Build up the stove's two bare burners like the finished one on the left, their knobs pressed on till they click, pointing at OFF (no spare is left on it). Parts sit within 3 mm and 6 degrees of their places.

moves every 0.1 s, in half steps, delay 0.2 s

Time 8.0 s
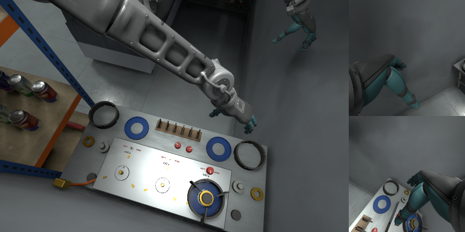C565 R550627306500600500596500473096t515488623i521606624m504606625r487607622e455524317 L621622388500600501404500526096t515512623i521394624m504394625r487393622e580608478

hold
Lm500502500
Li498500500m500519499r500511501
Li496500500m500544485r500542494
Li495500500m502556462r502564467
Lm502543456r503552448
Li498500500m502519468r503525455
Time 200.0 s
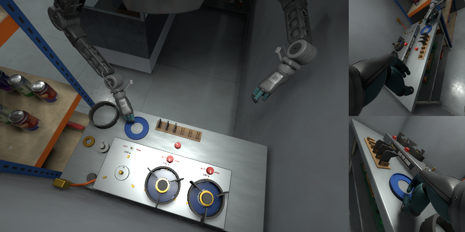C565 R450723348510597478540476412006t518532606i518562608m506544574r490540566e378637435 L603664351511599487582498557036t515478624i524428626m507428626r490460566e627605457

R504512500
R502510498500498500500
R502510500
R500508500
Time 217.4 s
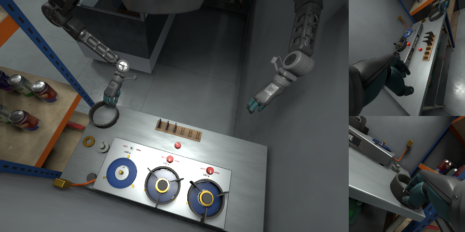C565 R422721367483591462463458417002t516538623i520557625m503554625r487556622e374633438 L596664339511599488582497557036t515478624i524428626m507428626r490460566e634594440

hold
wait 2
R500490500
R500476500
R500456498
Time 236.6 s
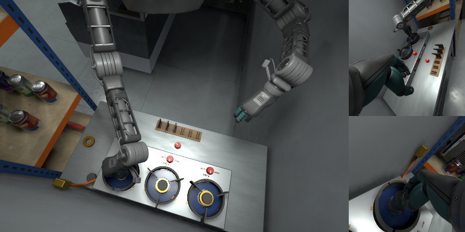C565 R449690271502600498401501483019t515529624i523562625m507564625r490543555e441632362 L574650322508600499581495559036t515478624i524428626m507428626r490460566e626613416

R500510500
R500510500
R500510500
R500510498e494492492
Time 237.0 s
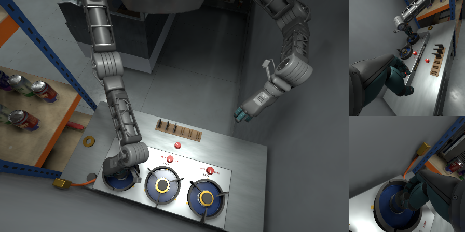C565 R449693271501600498401501483019t515529624i523562625m507564625r490543555e441632362 L574650322508600499581495559036t515478624i524428626m507428626r490460566e626613416

R500510498e492492492
R500510500
R500510502
R500506500
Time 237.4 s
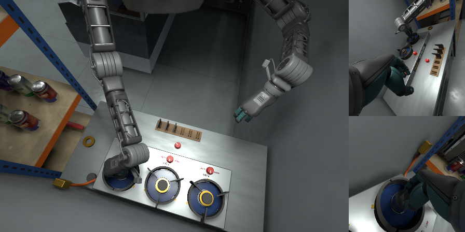C565 R449695271501600498401501483019t515529624i523562625m507564625r490543555e441631361 L574650322508600498581495559036t515478624i524428626m507428626r490460566e626613416

hold
hold
hold
R500500500
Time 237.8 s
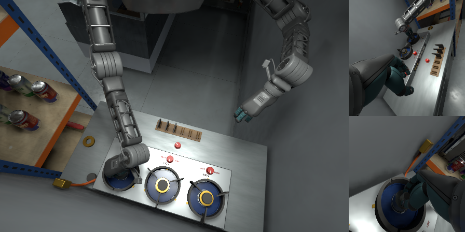C565 R449696271501600497401501483019t515529624i523562625m507564625r490543555e441630361 L574650322508600498581495559036t515478624i524428626m507428626r490460566e626613416

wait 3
R500500500
hold
hold
Rt505532486i498483493
Rt503523492i498488496m499489496
R500502502t501507498i499497499m500497499
R498504502t500499500i499502500m500501500
Rt500497500i500504500m500504500
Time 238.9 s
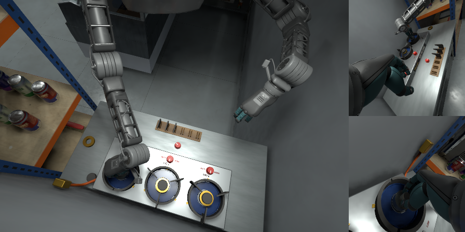C565 R449696271501600498401501483019t515528624i524562625m506564625r490543555e441630360 L574650322508600499581495559036t515478624i524428626m507428626r490460566e626613416

R500504502t500495500i500506500m500506500r500500501
R500504502t500490500i500513500m500512500r500498505
Ri500510500m500508500r500497506
Rt500495500i500506500r500497507
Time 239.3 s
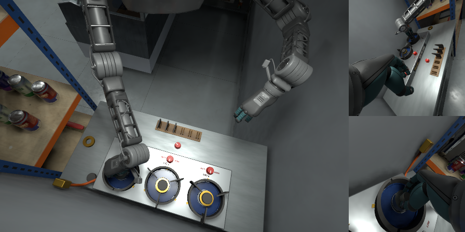C565 R449697271501600498401501483027t515525624i523566625m506568625r490543556e441630361 L574650322508600498581495559036t515478624i524428626m507428626r490460566e626613416

Rt500499500r500499506
Rt500501500
hold
hold
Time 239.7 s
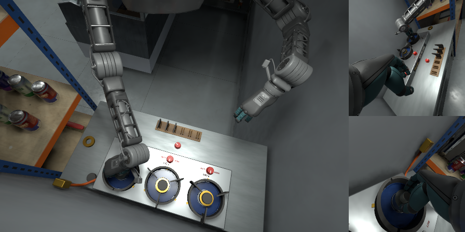C565 R449697271501600498401501483043t515517624i523575625m506576625r490540563e441630361 L574650322508600498581495559036t515478624i524428626m507428626r490460566e626613416

R500488500i500501500m500501500r500500501
R500474500t500499500
R498464500
R498458500
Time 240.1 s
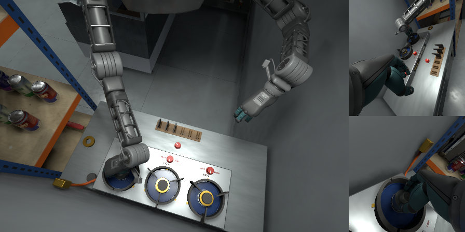C565 R449696271501600498401501483043t515518624i523575625m506576625r490540566e441631361 L574650322508600499581495559036t515478624i524428626m507428626r490460566e626613416

R500460500
R500470500
R500484500
hold
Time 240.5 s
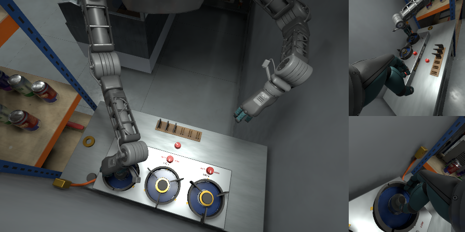C565 R449687271502600498401501483044t515517624i523576625m506576625r490540566e439632362 L573650322508600498581495559036t515478624i524428626m507428626r490460566e626613416

hold
hold
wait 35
R500494500t500488500i500512500m500512500
R498486502t500485500i500515500m500515500
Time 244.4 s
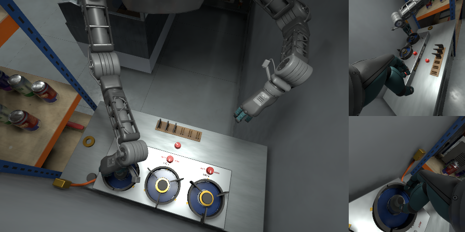C565 R449685271501600498401501483044t515517624i523576625m506576625r490540566e438632362 L574650322508600498581495559036t515478624i524428626m507428626r490460566e626613416

R488482507500502500500
R475486517500504500500
R458496534502506500500
R443508547502508500500
